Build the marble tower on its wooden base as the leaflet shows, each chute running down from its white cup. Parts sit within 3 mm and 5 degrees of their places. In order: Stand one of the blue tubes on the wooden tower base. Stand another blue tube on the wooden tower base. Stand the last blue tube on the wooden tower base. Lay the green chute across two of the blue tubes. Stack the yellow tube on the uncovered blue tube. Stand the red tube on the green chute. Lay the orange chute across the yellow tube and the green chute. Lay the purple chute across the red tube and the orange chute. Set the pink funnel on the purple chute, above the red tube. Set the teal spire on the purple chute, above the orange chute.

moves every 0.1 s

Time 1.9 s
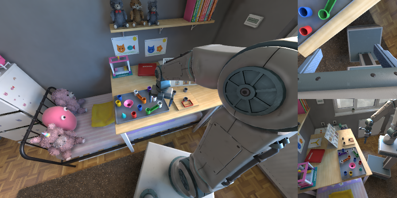C551 R513627345500600500597500475110e535523274

R500501500
B501500504
B504500515
B508500532
B511501548
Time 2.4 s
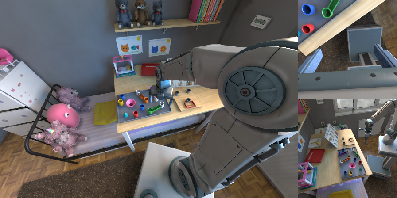C551 R513627345500600500597500475110e535523274

R499502500 B514501561
B517501569
R499501500 B519501574
B519501576
B518501575
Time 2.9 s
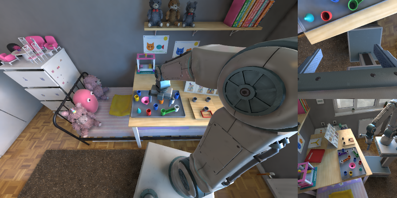C551 R512627345500600500597500475110e536523273

B517501571
B515501563
B512501551
B509501536
R501501499 B505500520
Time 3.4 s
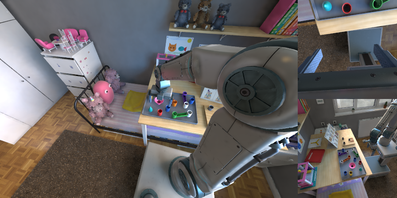C551 R512627345500600500597500475110e536523274

hold
R502501500
R501501500
hold
hold
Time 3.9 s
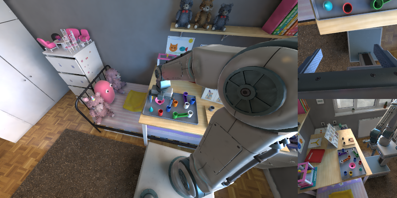C551 R513627345500600500597500475110e535523274

hold
R506511506500500500460
R512521513500500500460
R518531520500500500460
R520536524500500500482
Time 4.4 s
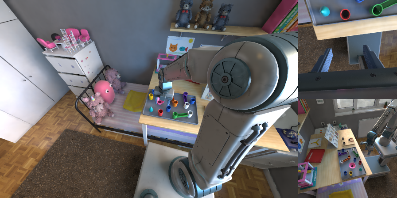C551 R518636351500600500597500475056e535524281

R522540526
R523540526
R523540526
R523540525
R522540526
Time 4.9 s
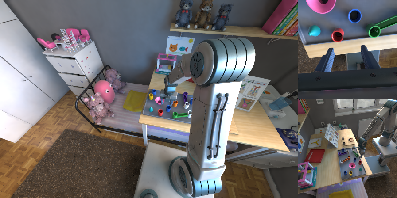C551 R528654363500600500597500475056e535533302

R522540525
R521540524
R519539522
R514533516
R509525510
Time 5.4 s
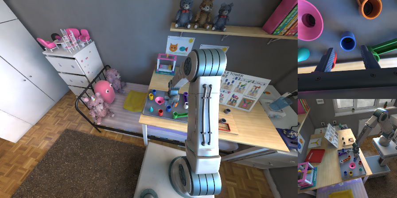C551 R539674374500600500597500475056e539547320

R504513504
R501505502
R500501500
hold
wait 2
R499510500
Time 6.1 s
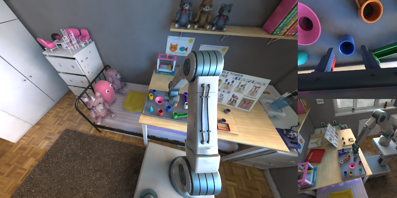C551 R539676375500600500597500475056e539549323

R498519499
R499523499
R500521499
R500518500
R500515500
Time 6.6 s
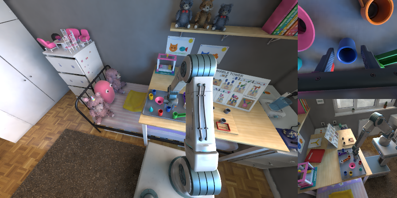C551 R539686375500600500597500475056e539554328

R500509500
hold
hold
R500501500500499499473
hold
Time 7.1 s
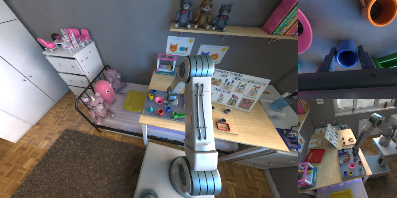C551 R539688375500600500597500476039e539556329

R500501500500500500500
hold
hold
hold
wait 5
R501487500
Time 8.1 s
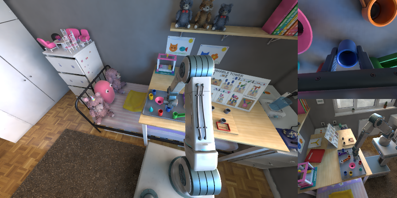C551 R539688375500600500597500475039e539556329

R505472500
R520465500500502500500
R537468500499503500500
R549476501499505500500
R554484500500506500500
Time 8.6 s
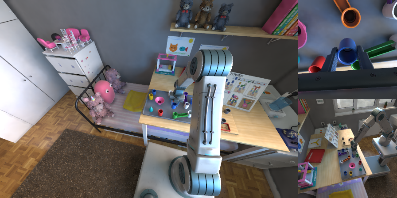C551 R552673375500600500596500472039e546547321

R556491499500507500500
R558494500500506500500
R558496500500506500500
R558497500500507500500
R558497500500507499500
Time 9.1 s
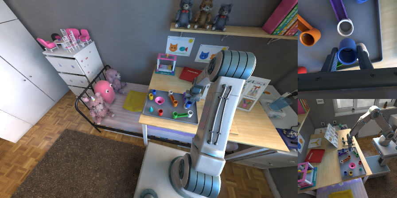C551 R578669375500600500592500462039e560548319

R558497500500507499500
R557497500500506500500
R557497500500506500500
R558497500500507500500
R558497501501507499500
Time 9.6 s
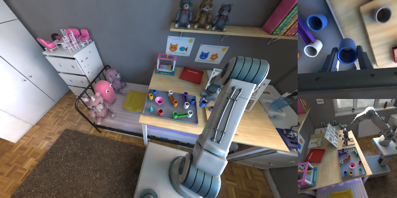C551 R611667376500600499587500450039e574554319

R558497500501506499500
R557497500500506500500
R557497500500507500500
R558498501500507500500
R557498500500506500500
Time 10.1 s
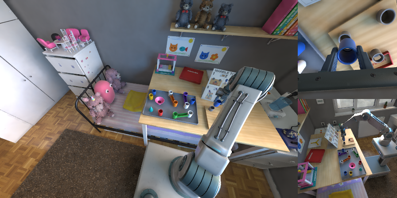C551 R641665376500600500580500440039e589565320

R554499500500506499500
R544502500501505499500
R531504500501503499500
R517504500
R506502500500501500500
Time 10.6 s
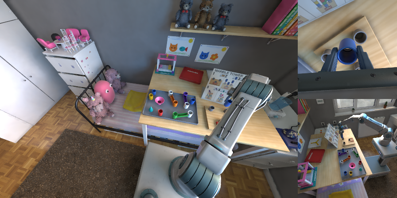C551 R661665376501600500576500435039e600577320

hold
hold
R508506494
R516510488500500501500
R518514485
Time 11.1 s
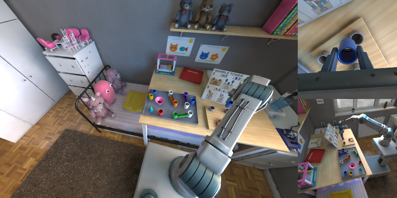C551 R664667374500600500575500434039e602580319

R515515488500500501500
R508517493
R504516497
R501514499
R500512500
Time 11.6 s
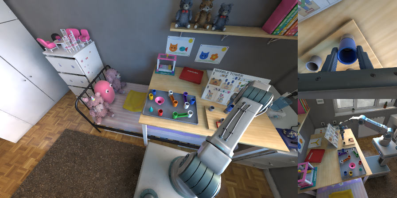C551 R668674370499600500575501434039e606585318

R500512500
R500512501
R500509501
hold
hold
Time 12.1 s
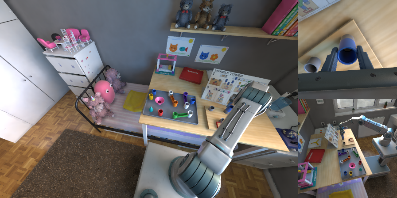C551 R669676370499600500575501434039e607586319

R500512501499500501500
R500515501
R500516500
R500515501
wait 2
R500508501
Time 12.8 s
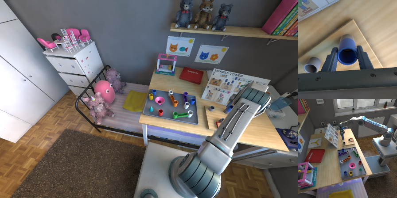C551 R669676371499600500575501434039e607587319

R500503501500500500514
R500502501
R499501500
hold
R500499500
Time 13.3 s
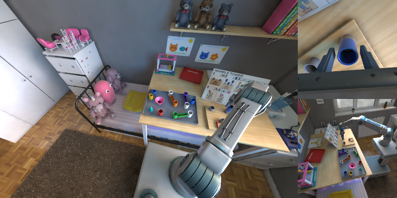C551 R668677370499600500575501434053e606586318

R500493501
R500486500500500499500
R500483499
R500486499
R500492500
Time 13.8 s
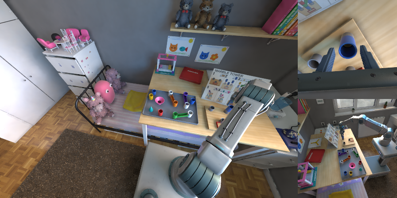C551 R668670370500600500575500434053e605582318

hold
hold
R500501500500500500473
hold
hold
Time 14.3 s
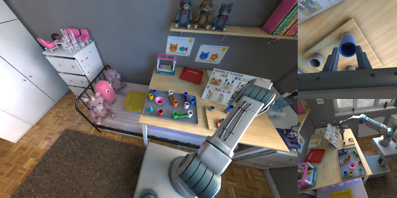C551 R668669370500600500575500434026e605582318

hold
R500502500
R500505500
R500509500
R500512500
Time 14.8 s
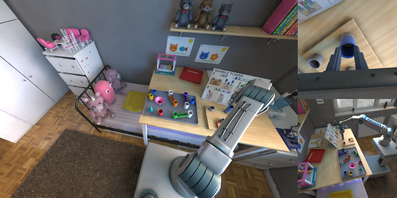C551 R668671370500600500575500434026e605582318

R500513499
R500518499
R500521499499500501500
R500522499
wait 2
R499525500498500501500
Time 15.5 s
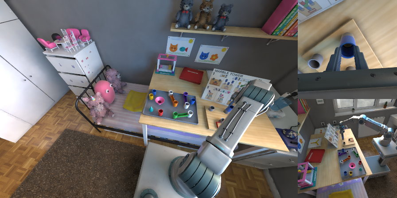C551 R669671371500600501575500434026e606583318

R499527500
R499528500
hold
R500528499
hold
R500526499
R500515500499500501500
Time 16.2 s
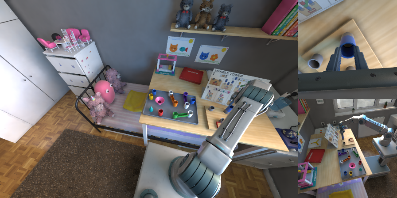C551 R669671371500600501575500434026e606583319

R499503501500500500500
R495490503
R488479505
R472477510
R457486515
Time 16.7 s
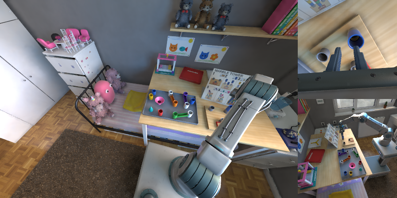C551 R660663373500600501575500434026e601576318

R447495519
R446499519500500500530
R447502518
R447504519
R446505519
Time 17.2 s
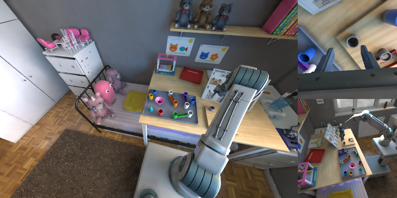C551 R633663383500600501575500434056e585564322

R447505519
R447505519
R447505519
R447505519
R447505518
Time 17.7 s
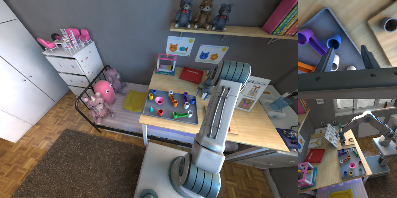C551 R605665392500600501575500434056e571560327

R447505519
R447505519
R447505519
R447505519
R447505519
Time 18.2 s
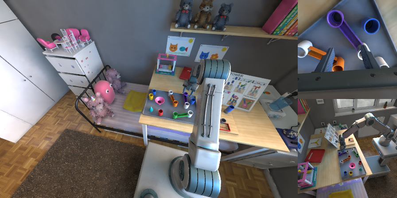C551 R578667402500600501575500434056e557561331

R447505519
R447505519
R447505519
R447505519500500500500
R447505519
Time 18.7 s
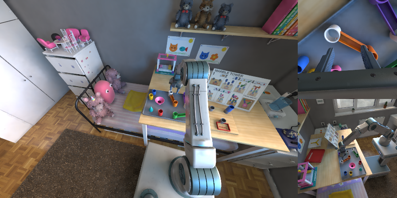C551 R550669411500600500575500434056e543566336

R447505519
R447505519500500500500
R447505518
R447506518
R448508518
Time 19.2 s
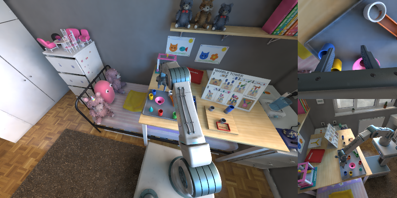C551 R523671421500600500575500434056e529576341

R451510518
R461512514
R474512509
R487509505
R496504502
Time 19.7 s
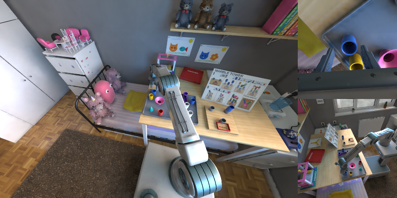C551 R508676426500600500575500434056e521589344

hold
hold
hold
R501511497
R501520495
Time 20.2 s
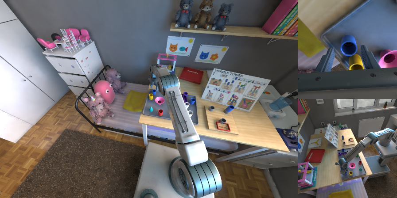C551 R508678425500600500575500434056e521589344

R500525495
R500524498
R500520500
R500516501
R500509500
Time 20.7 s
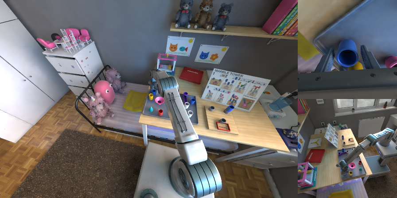C551 R508688425500600500575500434056e520593346

hold
hold
R500501500500500500473
hold
hold
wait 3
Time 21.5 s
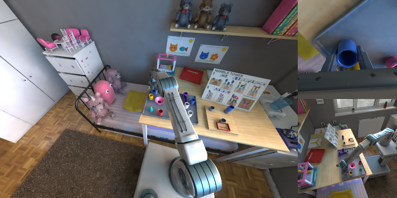C551 R508688424500600500575500434038e520594346

R501486500
R503472498
R515462492
R530465485
R542473480
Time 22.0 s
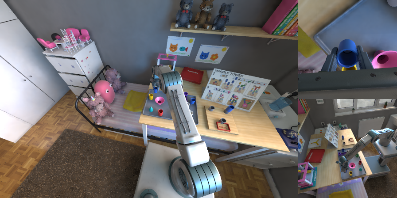C551 R512677422500600500575500434038e523581342

R548483476
R550492474
R551496474
R551499474499499500500
R551500474
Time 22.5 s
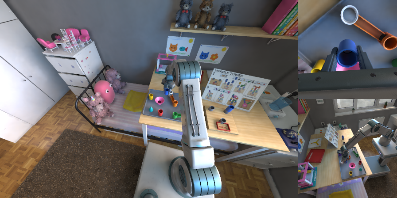C551 R537670410500600500575500434038e536564335

R551500474
R551500474
R551500474
R551500475500499500500
R551500474
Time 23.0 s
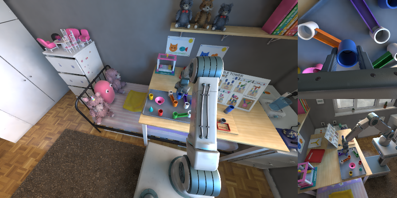C551 R565669396500600500576500435038e550557329

R551500474
R551500474
R551501474
R551501474
R551500474
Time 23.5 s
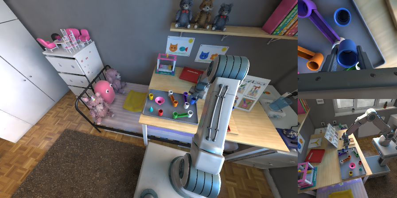C551 R592669382500600500576500435038e564553323

R551500474500499500500
R551500474
R551500475
R551500474
R551501474
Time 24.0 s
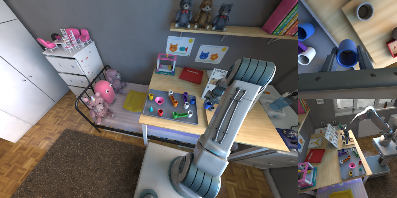C551 R618668369500600500577500436038e578553317

R551501474
R550502475500499500500
R548503476
R539505480
R528506485
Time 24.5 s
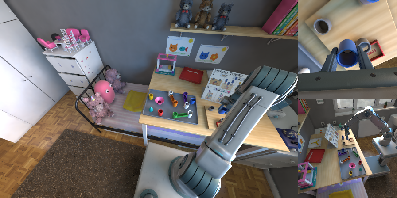C551 R643669357499600500577501437038e592558311

R514504493
R505502498
hold
hold
hold
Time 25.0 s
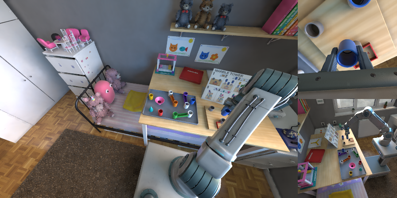C551 R647670355500600500577500437038e594559310

R500503490
R499505480
R500507476
R499508480499500500500
R499511487
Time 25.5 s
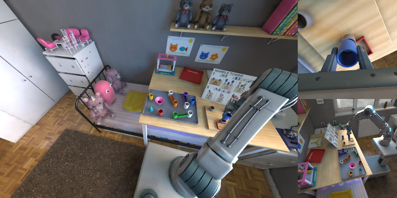C551 R646672347500600500577500436038e595557307

R500513494
R500513498
R500511500
R500510500
R500510500
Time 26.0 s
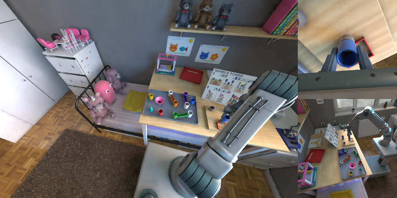C551 R646678345500600499577500436038e597559308

R500508500
hold
hold
R500503500
R500502500500500500516
hold
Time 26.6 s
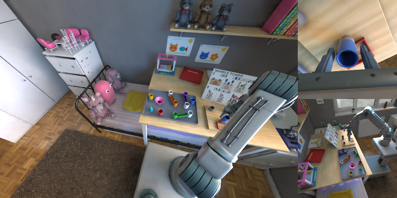C551 R646679345500600499577500436054e597560308

R500501500
hold
R500498500
R500485500
R498471501
R491460509500499500500
